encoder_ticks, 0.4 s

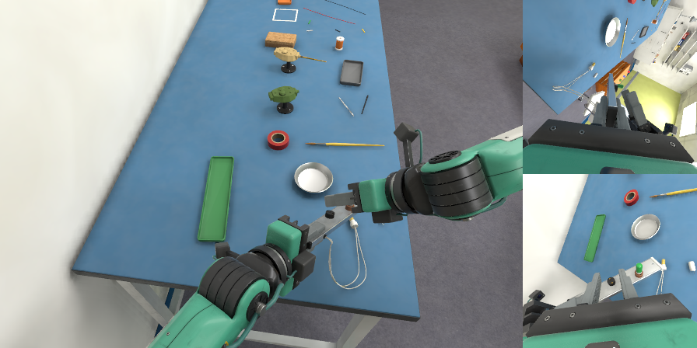R joints 103 40 -106 119 -125 56 108, 612 -79 202, 62 30 -73, -8 -90 -43, 34. L joints 78 43 -86 110 -86 27 -91, 584 -7 187, 24 -86 -45, 36 -36 86, 12. Torso joints 599. Camera 378 207 727, 54 -29 -79, -51 -86 -3
3223,2501,842,3407,620,2688,3271,34,2931,2532,1069,3303,1066,2353,1011,12,599

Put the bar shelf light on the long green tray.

3193,2480,841,3411,567,2709,3316,34,2918,2532,1083,3304,1059,2356,842,0,599
